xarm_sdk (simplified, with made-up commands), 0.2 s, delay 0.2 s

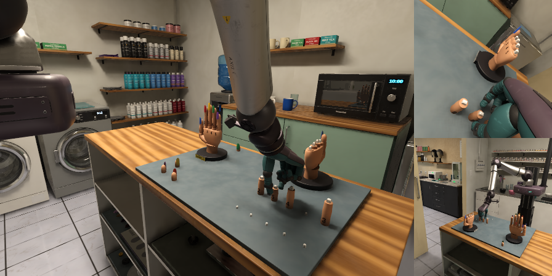R 550 -190 50, 0 0 -100, 100 -7 0, 16, tips 15 25 125, 15 69 125, 6 43 74, -10 40 66, -21 39 60. Base. Camera 92 -463 333, 61 74 -29, 77 -64 0
arm.set_servo_cartesian([550.0, -190.3, 50.4, -179.8, 0.2, 86.2])
arm.set_gripper_position(144)
arm.move_thumb(15.2, 24.9, 124.8)
arm.move_index(15.2, 68.9, 125.4)
arm.move_middle(6.4, 43.4, 74.3)
arm.move_ring(-10.0, 39.8, 66.2)
arm.move_little(-21.3, 39.4, 59.6)
base.move(0.0, 0.0, 0.0)

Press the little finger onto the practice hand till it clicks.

arm.set_servo_cartesian([550.4, -190.3, 44.2, -179.9, 0.2, 86.1])
arm.set_gripper_position(103)
arm.move_thumb(15.2, 30.9, 124.8)
arm.move_index(15.2, 63.9, 125.4)
arm.move_middle(6.3, 43.5, 74.5)
arm.move_little(-21.1, 39.5, 59.7)
